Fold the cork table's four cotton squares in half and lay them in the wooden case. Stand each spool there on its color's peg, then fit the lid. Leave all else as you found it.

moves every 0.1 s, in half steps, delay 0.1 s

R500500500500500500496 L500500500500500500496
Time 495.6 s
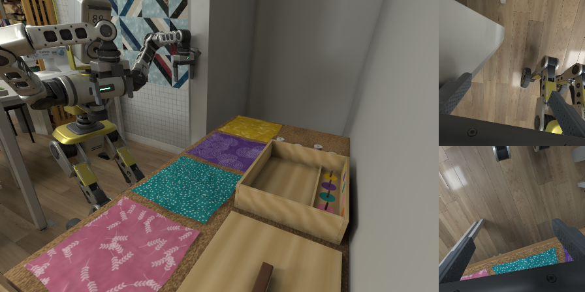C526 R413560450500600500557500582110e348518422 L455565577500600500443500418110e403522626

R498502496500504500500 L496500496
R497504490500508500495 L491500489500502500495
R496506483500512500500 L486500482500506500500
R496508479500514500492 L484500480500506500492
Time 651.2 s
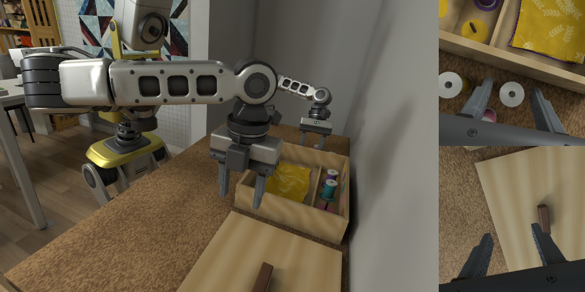C526 R513571337500600500589500455055e441522339 L589601443483588457407500537053e544544513

L502510500
L500508500
hold
L500502500
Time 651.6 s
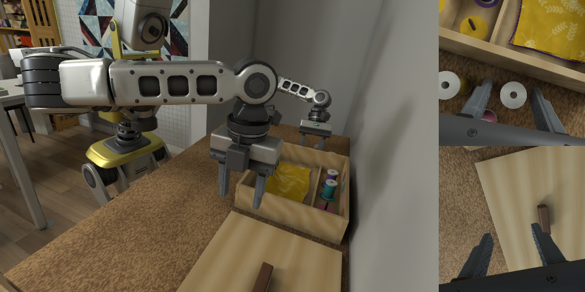C526 R513571337500600500589500455055e441522339 L589603443483588457407500537053e544545513

hold
L500500498500500500494
hold
L500500500500500500494
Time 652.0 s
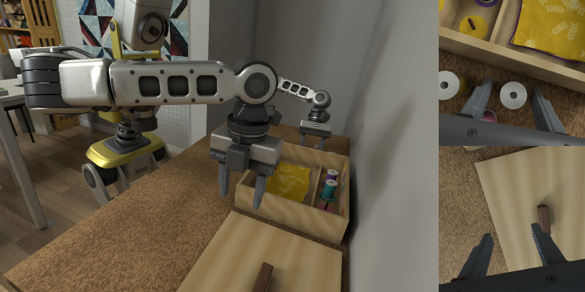C526 R513571337500600500589500455055e441522339 L589604443483588457407500537049e544545513

hold
L500500500500500500494
hold
L500500500500500500494
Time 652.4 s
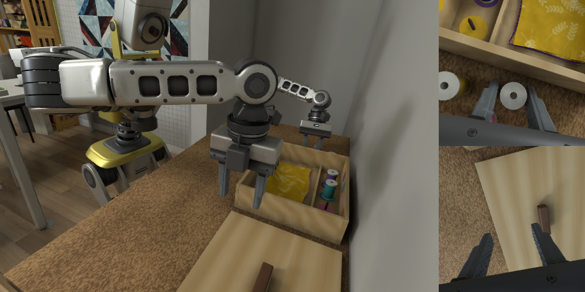C526 R513571337500600500589500455055e441522339 L589604443483588457407500537037e544545513

hold
L500500500500500500494
hold
hold
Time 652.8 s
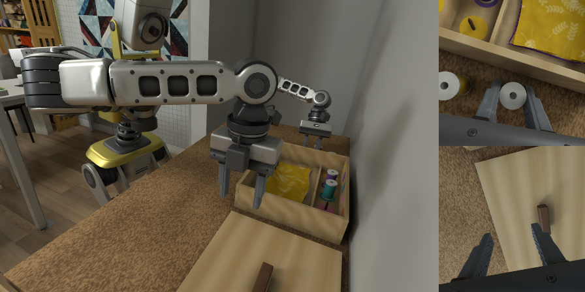C526 R513571337500600500589500455055e441522339 L589604443483588457407500537030e544545513

hold
L500492500
L500484502
L500478502
L502478502
L502476502
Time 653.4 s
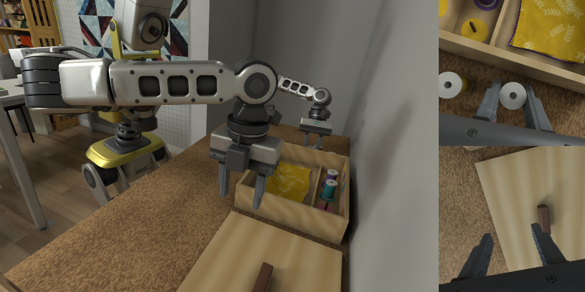C526 R513571337500600500589500455055e441522339 L589601443483588457407500537030e544544513

L502472502e500484500
L500470500
L500468500
L500466498500496502500
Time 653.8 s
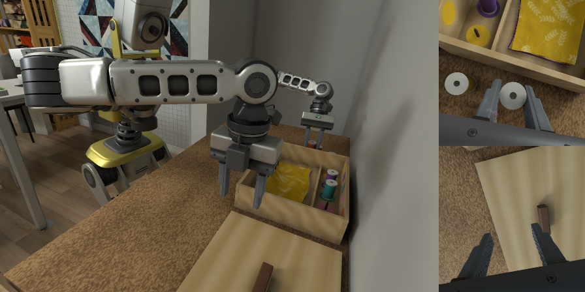C526 R513571337500600500589500455055e441522339 L590595444483589457407500537030e544541514

L500460496498490502500
L501456492500484500500
L499454488500482500500
L498462482500480500500
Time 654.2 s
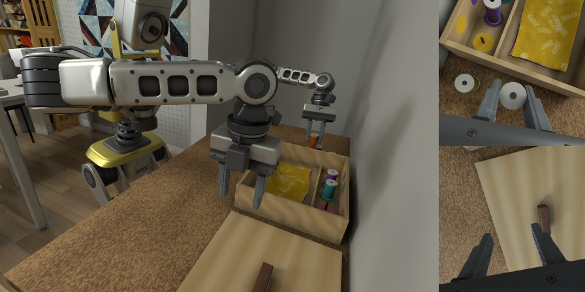C526 R513571337500600500589500455055e441522339 L590587443486588455405500530030e543539515

L497474477500480500500
L497488473500478500500
L495496469500476500500e498490500
L494498463500474500500e498484496
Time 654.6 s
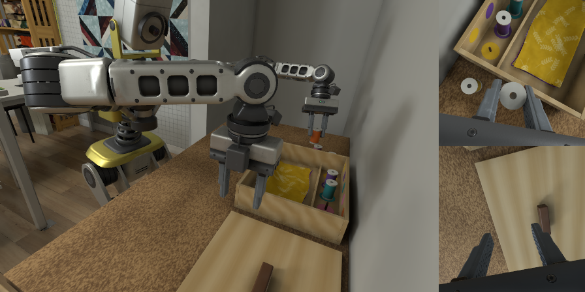C526 R513571337500600500589500455055e441522339 L589581438493588454401500515030e543536515

L491496457500474500500e501488490
L489498452500472500500
L490500449500472500500
L488498446500472500500
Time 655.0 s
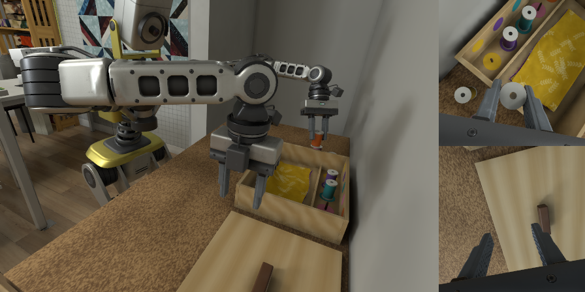C526 R513571337500600500589500455055e441522339 L587580429502588453400500495030e543534513

L486498444500472500500
L486498442500472500500
L487500440500472500500
L487500440500472500500e503478454
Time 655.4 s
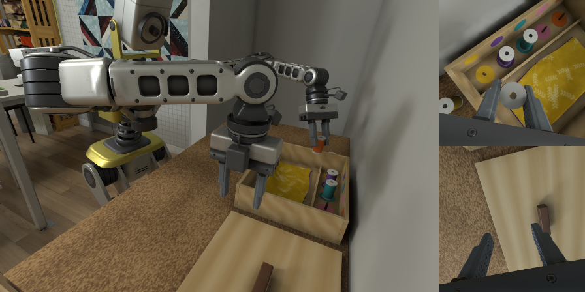C526 R513571337500600500589500455055e441522339 L585580417512588455403500474030e545531506

L486500442500472498500
L486498444500472498500
L488498444498474500500
L486500442498476500500
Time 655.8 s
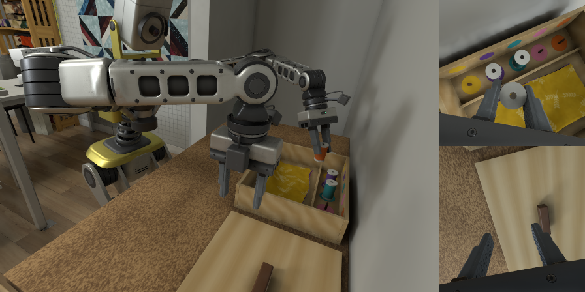C526 R513571337500600500589500455055e441522339 L582580404522588458411501455030e545527495

L485502440500476500500
L483502436500476500500
L483500434500478500500e487486424
L483500434500478500500
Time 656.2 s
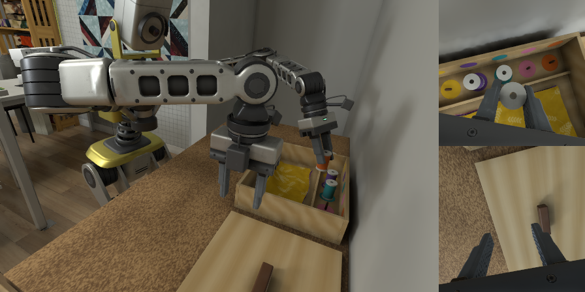C526 R513571337500600500589500455055e441522339 L579580391529588463421500439030e544525481

L483500434500478500500
L485504438500478500500
L486504444498480500500
L488504450498482500500
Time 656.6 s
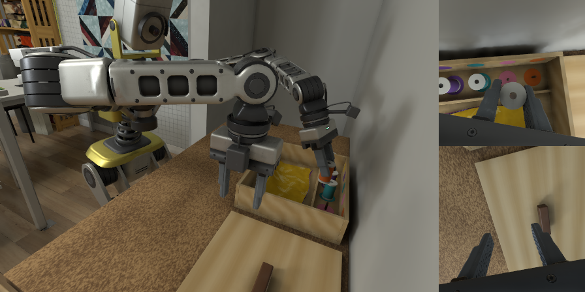C526 R513571337500600500589500455055e441522339 L575580377534588468432500427030e540525464

L489504456500482500500
L492502463500482498500
L495504471500484498500
L499504478500486500500
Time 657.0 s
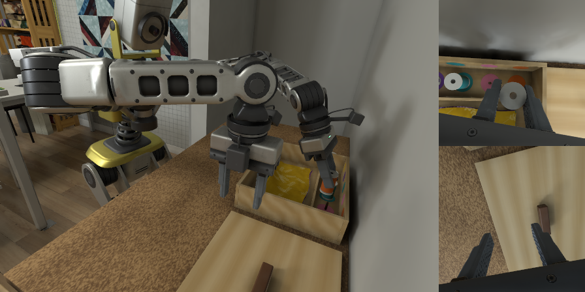C526 R513571337500600500589500455055e441522339 L573581367538588473443500418030e534527452

L500504484500486500500
L499508488500490500500
L501514490500494500500
L503522492500496500500
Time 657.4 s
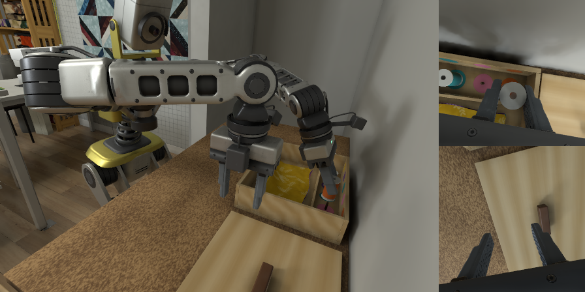C526 R513571337500600500589500455055e441522339 L572582363541588477451500413030e530529445

L501526494500496500500
L500528496500496500500
L500526496e493506491
L500524496498498500500e496506496
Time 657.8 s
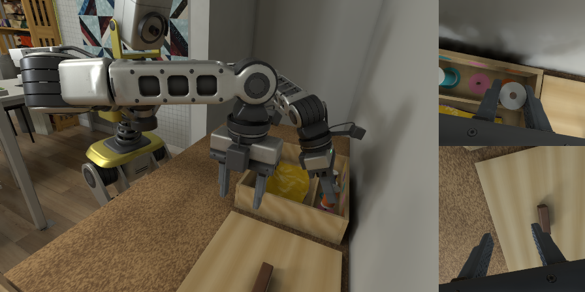C526 R513571337500600500589500455055e441522339 L573588362541588478454500411030e529533442

L502520498
L502514500500498500500
hold
hold
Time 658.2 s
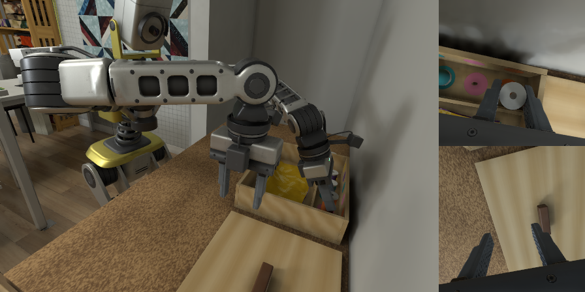C526 R513571337500600500589500455055e441522339 L573592361542588478455499411030e528534442

hold
hold
L500504500
L500508500
L500510500
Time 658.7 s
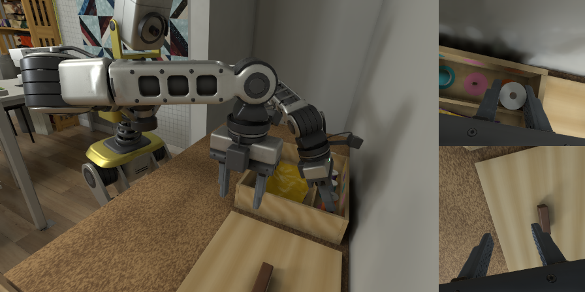C526 R513571337500600500589500455055e441522339 L573593361542588479455500411030e528534441

L500510500
L498510500
L500510500
L500510500
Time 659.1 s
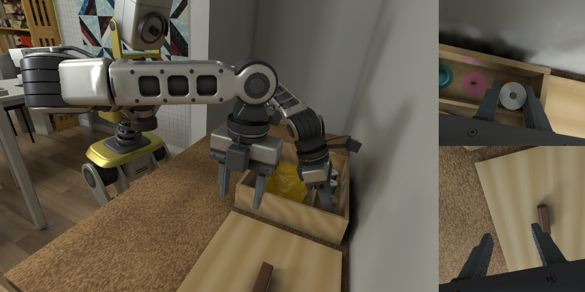C526 R513571337500600500589500455055e441522339 L573595361542588479455500411030e528535441

L500510500502500500500
L500510500
L498512500
L500510500
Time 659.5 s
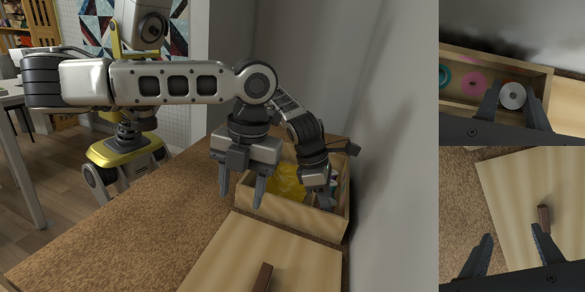C526 R513571337500600500589500455055e441522339 L573597361542588479455500411030e528537441

L500510500
L500510500
L500510500
L500510500
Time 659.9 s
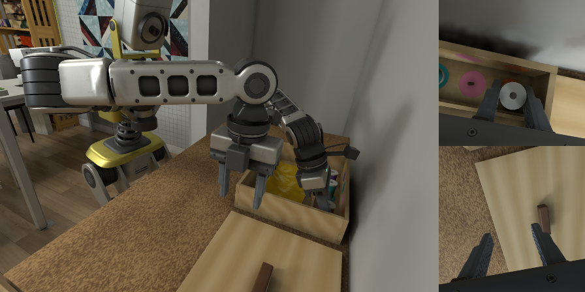C526 R513571337500600500589500455055e441522339 L573599361542588479455500411030e528538440

L500510500
L500508500
L500506500
hold
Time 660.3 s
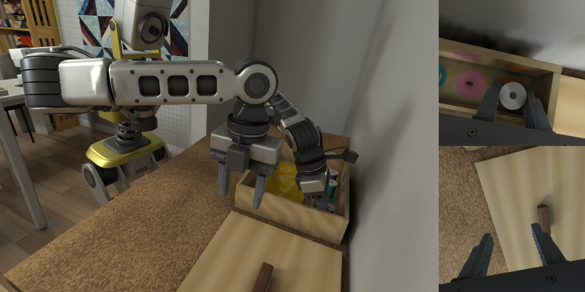C526 R513571337500600500589500455055e441522339 L573601361542588479455501411030e528540440

hold
L498500500500500500510
L498500500500500500508
hold
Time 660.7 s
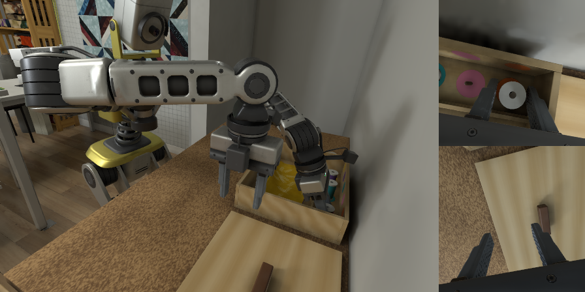C526 R513571337500600500589500455055e441522339 L573602361542588479455500411040e528540440

hold
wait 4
L502492500
L500484500
L500478502
